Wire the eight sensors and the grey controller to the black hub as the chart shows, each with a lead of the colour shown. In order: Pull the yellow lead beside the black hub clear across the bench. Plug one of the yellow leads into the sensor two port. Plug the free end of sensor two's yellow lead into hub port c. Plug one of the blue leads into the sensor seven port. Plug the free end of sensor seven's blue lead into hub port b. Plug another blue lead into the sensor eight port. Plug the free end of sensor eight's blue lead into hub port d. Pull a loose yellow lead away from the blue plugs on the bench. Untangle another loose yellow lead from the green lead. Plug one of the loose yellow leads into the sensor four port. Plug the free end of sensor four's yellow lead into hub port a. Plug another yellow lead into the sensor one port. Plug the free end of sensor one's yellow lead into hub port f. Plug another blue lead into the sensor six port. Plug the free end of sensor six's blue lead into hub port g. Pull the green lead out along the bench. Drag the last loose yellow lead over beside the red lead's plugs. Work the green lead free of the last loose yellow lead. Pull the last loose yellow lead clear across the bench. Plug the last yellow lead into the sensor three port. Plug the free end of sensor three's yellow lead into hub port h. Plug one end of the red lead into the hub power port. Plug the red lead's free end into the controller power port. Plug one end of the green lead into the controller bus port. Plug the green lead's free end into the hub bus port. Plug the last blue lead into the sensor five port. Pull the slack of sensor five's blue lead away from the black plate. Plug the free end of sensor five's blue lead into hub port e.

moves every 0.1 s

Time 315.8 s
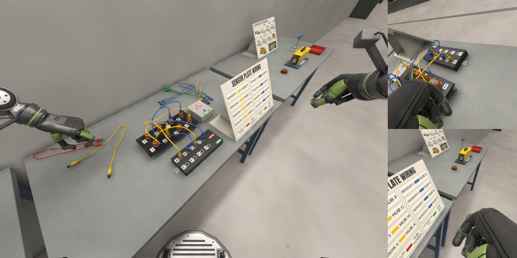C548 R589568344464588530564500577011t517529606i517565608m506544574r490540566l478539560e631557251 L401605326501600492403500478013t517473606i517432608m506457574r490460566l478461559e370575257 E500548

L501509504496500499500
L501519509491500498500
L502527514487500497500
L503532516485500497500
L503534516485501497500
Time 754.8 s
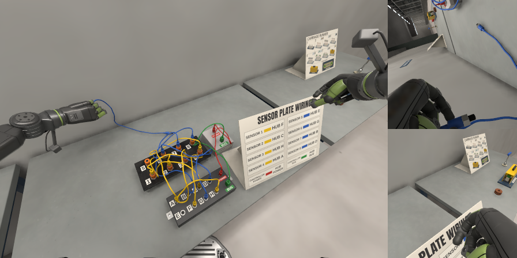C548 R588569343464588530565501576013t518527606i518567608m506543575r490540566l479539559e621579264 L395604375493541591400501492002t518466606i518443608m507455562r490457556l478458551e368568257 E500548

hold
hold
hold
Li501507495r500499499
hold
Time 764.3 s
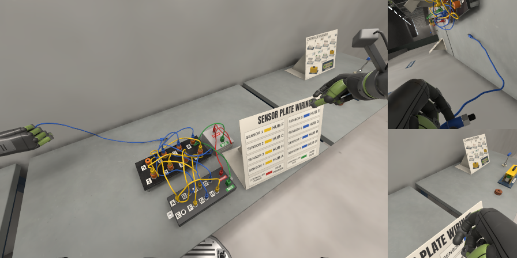C548 R588568343464588530565501576013t518527606i518567608m506543575r490540566l479539559e622579265 L359603339493540591400500492001t518465606i519443608m507455562r490457556l478458551e375591232 E500548

L493495462499509500500
L518493475499512500500
L540494491500514500500
L550493500500515500500t502487494i503512493e501502499
L551493502499515500500t502486493i503513492e499499502
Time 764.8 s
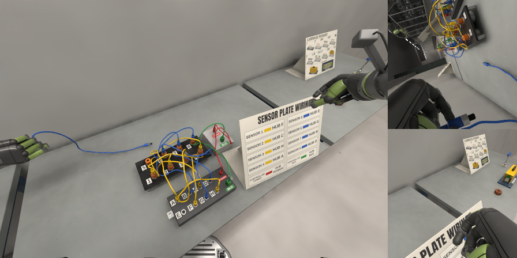C548 R588568343464588530565500576013t518527606i518567608m506543575r490540566l479539559e622579265 L371600329513540591401500514001t518465606i518443608m507455562r490457556l478458551e375591227 E500548

L550494502499515500500t502486492i503514491e499499505
L550494502500514499500e499500507
L550494502500514499500e498499509
L550495502500515500500e498499512
L550497503501515500500e498499515
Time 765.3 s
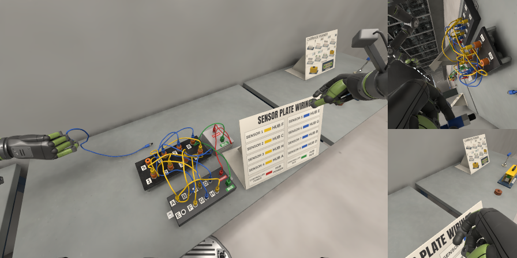C548 R588568343464588530565500576013t518527606i518567608m506543575r490540566l479539559e622579265 L400597330537541583409500541001t518465606i519443608m507455562r490457556l478458551e375591231 E500548

L550499503501514499500e498499517
L550501503500514499500
L549503503500514500500
L549504503500514500500
L550505503500514500500
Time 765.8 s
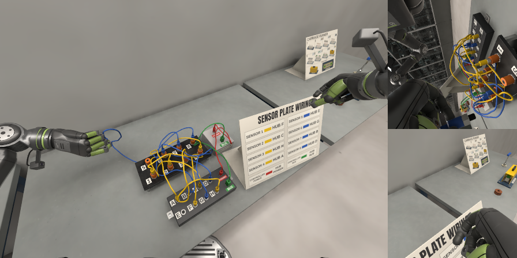C548 R588568343464588530565500576013t518527606i518567608m506543575r490540566l479539559e622579265 L428599331558541571423500563001t518465606i519443608m507455562r490457556l478458551e375592243 E500548

L549507503500514500500e512511531
L547511503500513499500e516514530
L539522502501511499500e519518523
L529532501501508500500e519519515
L515531500500504500500e513514506
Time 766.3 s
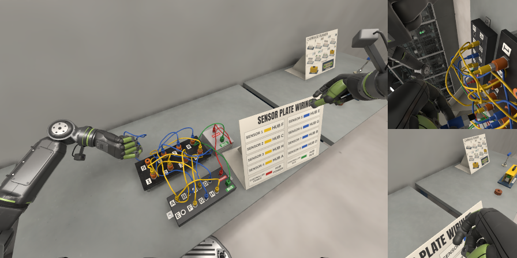C548 R588569343464588530565501576013t518527606i518567608m506543575r490540566l479539559e621579265 L451609332572541556438500579001t518465606i519443608m507455562r490457556l478458551e384600256 E500548

L504525499
L500515498t501487494i502512493
Lt501492496i501508495
Lt501494497i501506496
hold
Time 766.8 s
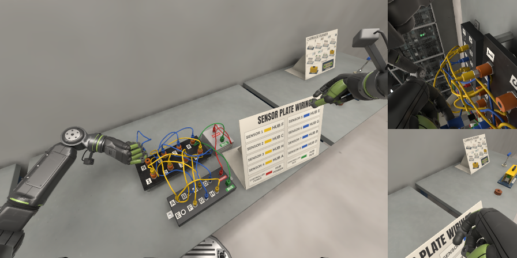C548 R588568343464588530565500576013t518527606i518567608m506543575r490540566l479539559e621579265 L453616332572540556439500579002t518466606i518443608m507455562r490457556l478458551e386603256 E500548

hold
Li501507497
hold
hold
hold
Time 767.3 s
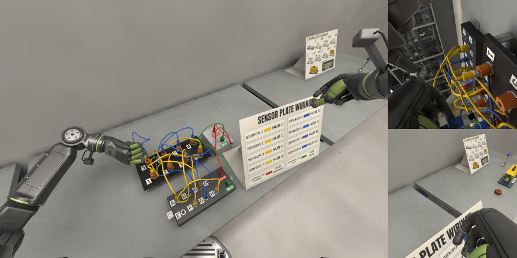C548 R588568343464588530565501576013t518527606i518567608m506543575r490540566l479539559e621579265 L453616332572541556439500579002t518466606i518442608m507455562r490457556l478458551e386603256 E500548

hold
L499511499
L498522499500501500500
L499521498
L500513499
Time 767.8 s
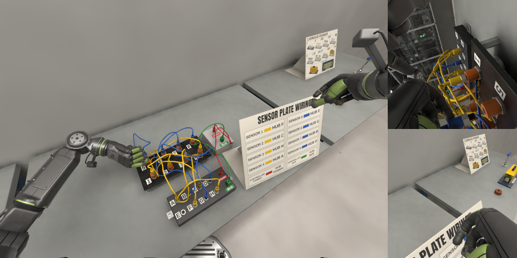C548 R588568343464588530565501576013t518527606i518567608m506543575r490540566l479539559e621579265 L452623332573541555440500580002t518466606i518442608m507455562r490457556l478458551e387605255 E500548

L500505499
hold
L499499499t500494498
hold
hold
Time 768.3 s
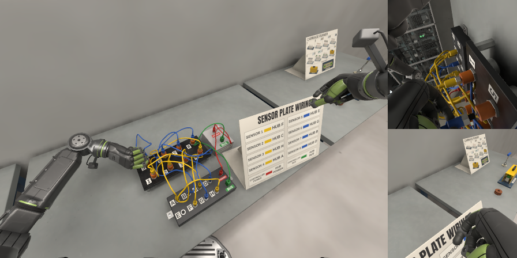C548 R588568343464588530565501576013t518527606i518567608m506543575r490540566l479539559e621579265 L452625332573541555440500580002t518466606i518443608m507455562r490457556l478458551e388605255 E500548

L500499499
hold
hold
L500500499
L500501498
L500502498
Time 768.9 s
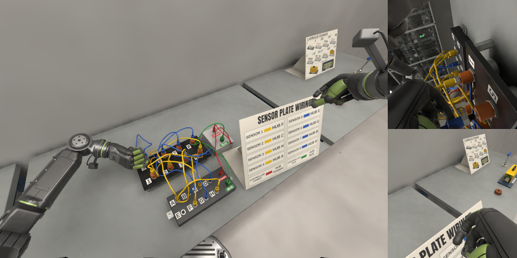C548 R588568343464588530565501576013t518527606i518567608m506543575r490540566l479539559e621579265 L452625332573541555440500580002t518466606i518443608m507455562r490457556l478458551e388606255 E500548

L500503499
L500504499
L500504499
hold
Lt501493497i502509495
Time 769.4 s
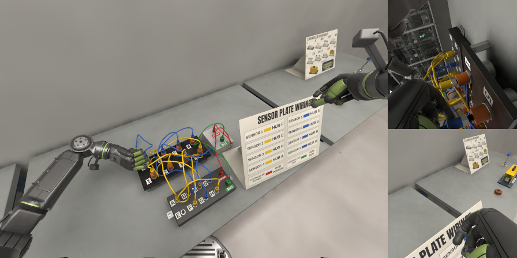C548 R588568343464588530565501576013t518527606i518567608m506543575r490540566l479539559e621579265 L453627332573540555440500580002t517466606i518442608m507455562r490457556l478458551e388606255 E500548

Lt501491496i502510494
Lt501489495i502512493
Lt502487493i503514491
L498501499t503480489i504519486m500500501
L496501500t504479487i505521485
Lt504478486i505522484
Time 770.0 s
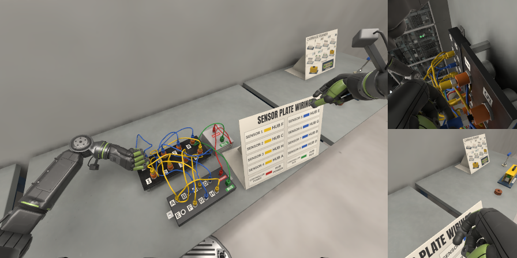C548 R588568343464588530565501576013t518527606i518567608m506543575r490540566l479539559e621579265 L452627332573540555440500580001t517465606i519443608m507455563r490457556l478458551e388606255 E500548

L497502500t503478487
L497505500m500500499
L498508500
L498510499
L497511499
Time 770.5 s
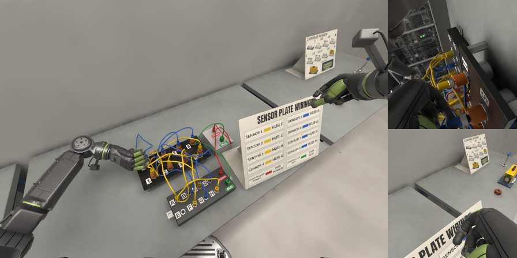C548 R588568343464588530565501576013t518527606i518567608m506543575r490540566l479539559e621579265 L452628333573540555440500580000t516464606i518442608m507455562r490457556l478458551e389607255 E500548

L497511500
L498509501
hold
hold
hold
L498505500t503486492i503515491
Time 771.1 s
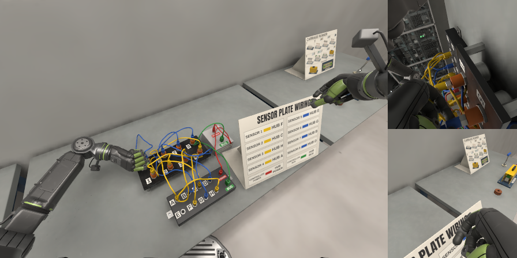C548 R588568343464588530565500576013t518527606i518567608m506543575r490540566l479539559e621579265 L452630333573540555440500580000t515464606i518442608m507455562r490457556l478458551e389607255 E500548

L498502500t501498499i501503499
L498501500t500502500i500499500
Lt499504501i499497500
Lt500507501i499493499m500501502r500501501l500501501
Lt501507501i499493499m500501506r500500503l500500503
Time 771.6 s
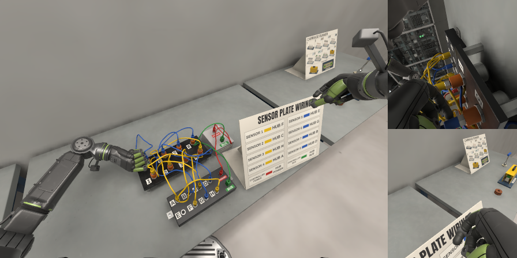C548 R588568343464588530565501576013t518527606i518567608m506543575r490540566l479539559e621579265 L452630332573541555440500580009t515470607i518436608m507456564r490457557l478459552e389607254 E500548

Lt502502500r500501504l500501504
Li500499500m500500506r500503505l501503504
L498497498i500501500m500500506r500502505l501502505
L490490492r500501505
L483481487t501500500i500501500m500500503
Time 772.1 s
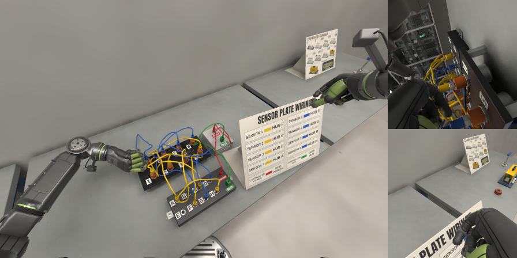C548 R588568343464588530565501576013t518527606i518567608m506543575r490540566l479539559e621579265 L449627330573541555439500580011t517471606i517434608m507456573r490460564l479461558e388606253 E500548

L482467485r500500502l500500501e480481487
L485455487l500500501e479477491
L489450492499498500500e482478496
L493449497497496500500e485479500
L495452502494492501500
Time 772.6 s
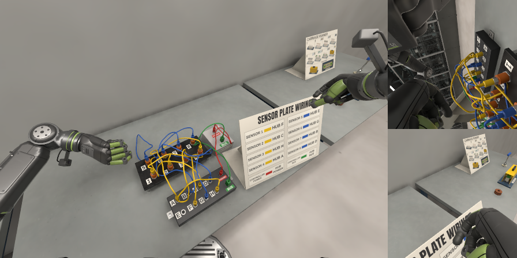C548 R588568343464588530565501576013t518527606i518567608m506543575r490540566l479539559e621579265 L442603327570543557436502577010t518471606i517435608m507456574r490460566l478461559e378595249 E500548

L495458505491488501500
L495466506490486501500
L495473507490486502500
L496480507489486502500
L496487507489486501500e491481500
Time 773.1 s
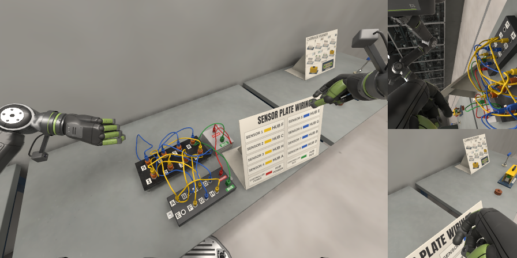C548 R588568343464588530565500576013t518527606i518567608m506543575r490540566l479539559e622579265 L439589331552558563418513556010t518471606i517435608m507456574r490460566l478461559e372584250 E500548

L496493508490486501500
L496497508490486502500
L496502508489485502500
L496507508489485502500
L496510507489486502500
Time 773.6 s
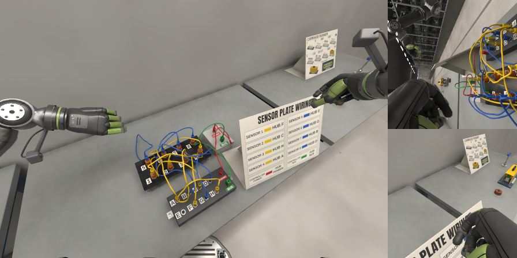C548 R588568343464588530565501576013t518527606i518567608m506543575r490540566l479539559e621579265 L436590336532573561406519528010t518471606i517435608m507456574r490460566l478461559e369576250 E500548

L496510508490486502500
L496510508490485502500
L496510508489485502500
L496510508489486502500
L496512509490486502500
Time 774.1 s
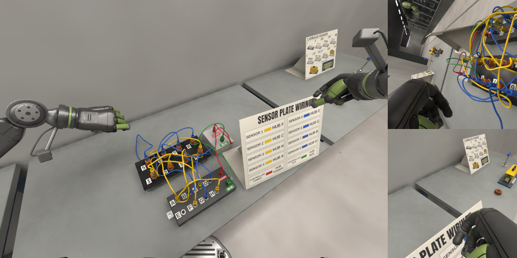C548 R588568343464588530565500576013t518527606i518567608m506543575r490540566l479539559e621579265 L433597340514585550402518498010t518471606i517435608m507456574r490460566l478461559e369574253 E500548

L496516509490486502500
L496521509489485502500
L496527509489485502500
L496533508489486502500
L495539509489486502500
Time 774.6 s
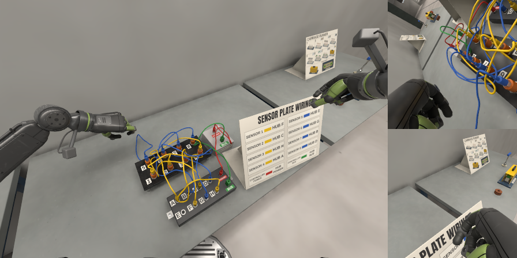C548 R588568343464588530565501576013t518527606i518567608m506543575r490540566l479539559e621579265 L431613345499595532406510468010t518471606i517435608m507456574r490460566l478461559e372579259 E500548

L495543509490486502500
L496546509490486502500
L496547508490487502500
L497539505494491502500
L499528502497495501500
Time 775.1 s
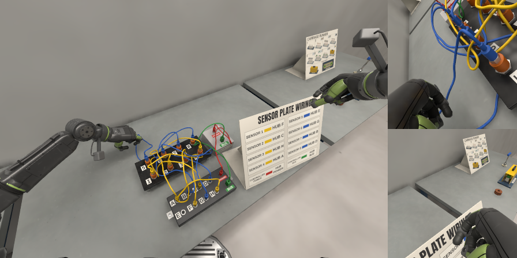C548 R588568343464588530565501576013t518527606i518567608m506543575r490540566l479539559e621579264 L428637349491598515415501447010t518471606i517435608m507456574r490460566l478461559e378589263 E500548

L500514499
hold
hold
hold
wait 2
L499499500
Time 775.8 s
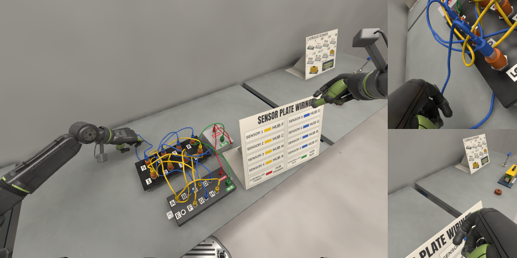C548 R588568343464588530565501576013t518527606i518567608m506543575r490540566l479539559e621579265 L428639349491598515416500446010t518471606i517435608m507456574r490460566l478461559e379590263 E500548

hold
L500499500
hold
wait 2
L501508498500502500500t500498499i500502499
L501517498500504500500t500494498i501506498m500500498r500500498l501500499
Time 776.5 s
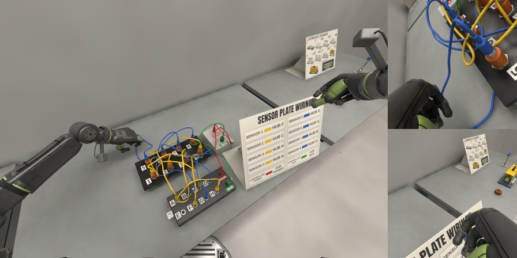C548 R588568343464588530565501576013t518527606i518567608m506543575r490540566l479539559e621579265 L428640350491598515415500447010t518471606i517435608m507456574r490460566l478461559e379591264 E500548

L501524498500504501500t500498499i500502499m499500500r501500500l501500500
L501526499501504501500t501494498i501506498m500500498r500500498l500500498
L501520499501503500500t500501500i500501500m500500501r500500501l500500501
L499511499t500497499i501505499m500500499r500500499l500500499
L499504500t499503502i499497502m500500502r500500502l500500501
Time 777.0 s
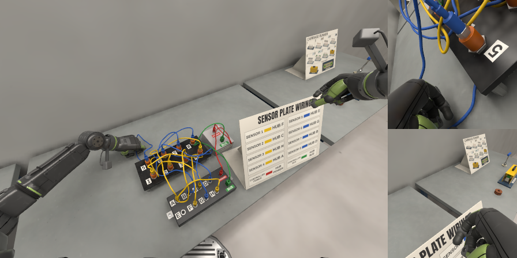C548 R588568343464588530565501576013t518527606i518567608m506543575r490540566l479539559e621579265 L429652349492598516412500452002t518466605i519441606m506457573r490460565l479461559e382595264 E500548

hold
L500499499
hold
hold
L500501499499500500500
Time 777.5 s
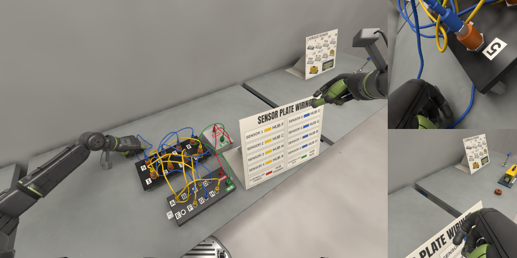C548 R588568343464588530565501576013t518527606i518567608m506543575r490540566l479539559e621579265 L429652349491598516412500452006t517468606i518438608m507456574r490460566l478461559e382595264 E500548

L500503499
L500503500
L499503499
L500499499
Li500499501
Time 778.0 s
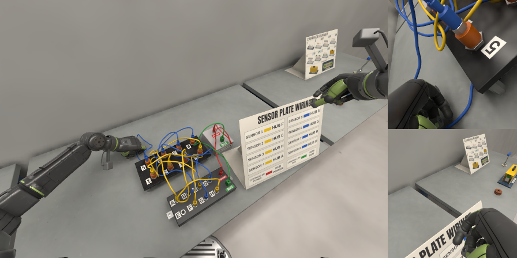C548 R588568343464588530565501576013t518527606i518567608m506543575r490540566l479539559e621579265 L429653350492599515412500452006t517468606i518438608m507456574r490460566l478461559e383596264 E500548

L499499499
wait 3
Lt500498500i500502500
Lt500495500i500505500
hold
Li500505500
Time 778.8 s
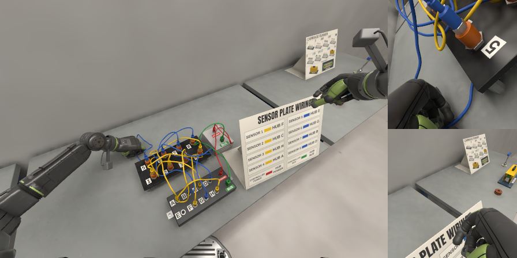C548 R588568343464588530565501576013t518527606i518567608m506543575r490540566l479539559e621579265 L429653349492599515412500452000t517464606i518442608m507456574r490460566l478461559e383595264 E500548

Li500505500
Lt500499500i500505500
Lt500504500i500505500
Lt500504500i500505500
Li500504499
